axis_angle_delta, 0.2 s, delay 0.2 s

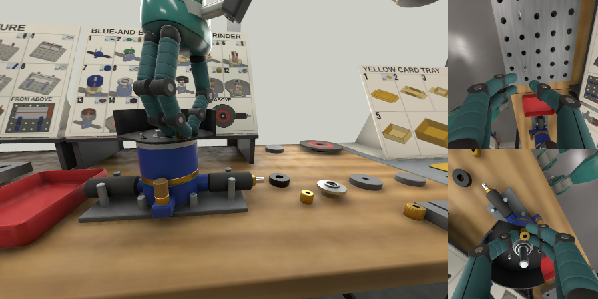R 404 19 121, -5 3 -100, -83 55 5, 12, tips 0 -15 145, 12 12 146, -12 15 146. L 372 452 195, 0 0 -100, 98 -17 0, 19, tips 0 19 145, 12 -18 146, -12 -18 147. Base. Head -6 16. Camera 190 -10 147, 96 -10 -27, -11 -99 0

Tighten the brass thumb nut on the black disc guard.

right position: 0.1 0.1 1.4; rotation: 0.00 0.00 1.00 17.2; gripper: 1.1; index: 0.0 0.0 0.0; middle: 0.0 -0.1 0.0
left gripper: 1.9; thumb: 0.0 0.1 0.0; index: 0.0 -0.1 0.0; middle: 0.0 0.0 0.0
base: 0.0 0.0 0.0
